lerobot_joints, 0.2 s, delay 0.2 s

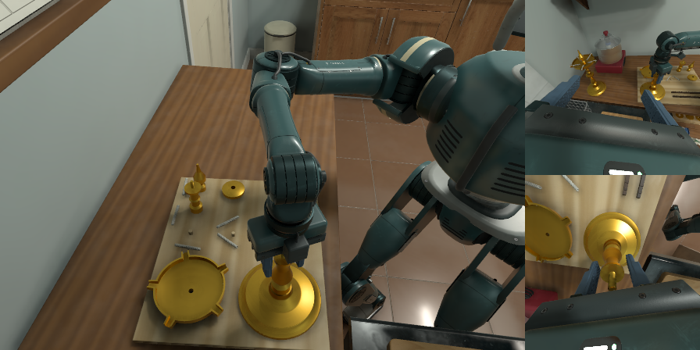R joints 99 25 -90 83 -82 96 167, 507 -101 135, -1 -1 -100, -95 32 1, 47. L joints 80 63 -17 131 -92 88 13, 385 218 419, 82 -44 -37, -56 -74 -37, 110. Torso joints 316. Base. Camera 740 126 667, -45 -55 -70, -79 62 1
{"right_j1.pos": 99.0, "right_j2.pos": 25.1, "right_j3.pos": -90.0, "right_j4.pos": 83.2, "right_j5.pos": -82.2, "right_j6.pos": 95.5, "right_j7.pos": 167.0, "right_grip.pos": 43, "left_j1.pos": 80.4, "left_j2.pos": 62.9, "left_j3.pos": -16.7, "left_j4.pos": 130.8, "left_j5.pos": -92.4, "left_j6.pos": 87.6, "left_j7.pos": 13.0, "left_grip.pos": 100, "t1.pos": 316.1, "forward.pos": 0.0, "left.pos": 0.0, "turn_left.pos": 0.0}

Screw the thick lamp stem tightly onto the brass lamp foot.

{"right_j1.pos": 98.0, "right_j2.pos": 25.2, "right_j3.pos": -88.6, "right_j4.pos": 83.5, "right_j5.pos": -83.4, "right_j6.pos": 96.4, "right_j7.pos": 131.7, "right_grip.pos": 43, "left_j1.pos": 80.4, "left_j2.pos": 62.8, "left_j3.pos": -16.7, "left_j4.pos": 130.8, "left_j5.pos": -92.4, "left_j6.pos": 87.6, "left_j7.pos": 13.0, "left_grip.pos": 100, "t1.pos": 316.1, "forward.pos": -0.1, "left.pos": 0.1, "turn_left.pos": 0.0}
